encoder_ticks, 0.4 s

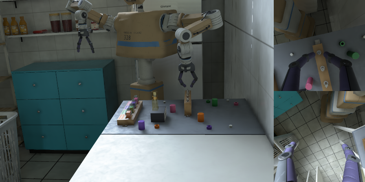R joints 132 42 -105 126 -83 32 82, 308 -268 307, 0 0 -100, 0 100 0, 126, tips 0 -74 146, 0 74 147. L joints 120 80 -137 120 -80 8 56, 192 451 112, -24 -8 -97, -32 95 0, 22, tips 0 19 146, 0 -19 146. Torso joints 565. Base. Camera 1704 1316 581, -74 -61 -27, -62 78 -7
3547,2523,855,3478,1102,2416,2982,126,0,-74,146,0,74,147,3411,2958,490,3414,1138,2134,2681,22,0,19,146,0,-19,146,565,0,0,2048

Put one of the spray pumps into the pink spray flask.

3547,2523,855,3478,1102,2416,2982,126,0,-74,146,0,74,147,3410,2955,492,3418,1139,2135,2687,22,0,20,146,0,-19,146,564,0,0,2048
